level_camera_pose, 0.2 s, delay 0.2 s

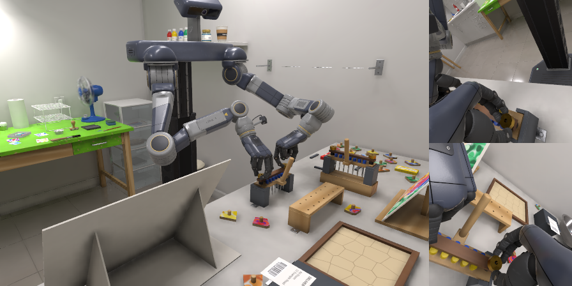R 161 396 906, 0 100 0, 57 0 -82, 17, tips 11 30 123, 24 65 125, 6 60 125, -10 43 56, -22 42 51. L 269 395 1006, 0 100 -1, 100 0 -1, 18, tips 15 -27 124, 24 -63 126, 6 -57 125, -10 -42 56, -22 -42 51. Base. Camera 509, 0 29 96, 100 1 0
R540599477500600500557500418017t500500500i500500500m500500500r500500500l500500500 L567599502500600499600500499018t500500500i500500500m500500500r500500500l500500500 B500500500

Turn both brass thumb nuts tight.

R540599477500600500556500417035t503489501i500509500m500514501r500499502l501498503 L567599502500600499600500499035t500507500i500490500m500482500r500501504l501502503
